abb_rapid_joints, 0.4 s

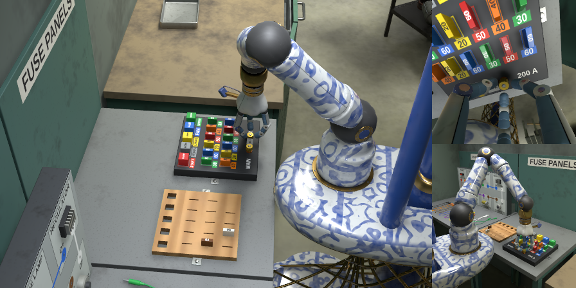R joints -31 41 -72 137 59 47 49, 327 -153 63, -1 0 -100, -69 -73 0, 27, tips 0 -21 147, 17 14 148, -19 11 148. Torso joints 517. Base. Camera 181 1155 1212, 14 -72 -68, -98 -20 1
MoveAbsJ [-31.2,41.1,-71.8,136.7,59.0,46.6,49.1], vmax, fine, tool0;
g_MoveTo 26.8;
Set_thumb [0.0,-21.0,146.5];
Set_index [16.5,14.0,147.6];
Set_middle [-18.6,10.9,147.9];
Set_torso [517.4];
Set_base [0.0,0.0,0.0];

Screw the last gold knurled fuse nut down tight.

MoveAbsJ [-30.6,41.3,-70.9,136.8,59.8,46.1,48.5], vmax, fine, tool0;
g_MoveTo 19.1;
Set_thumb [0.0,-17.4,146.5];
Set_index [14.1,8.1,146.5];
Set_middle [-14.4,8.2,146.5];
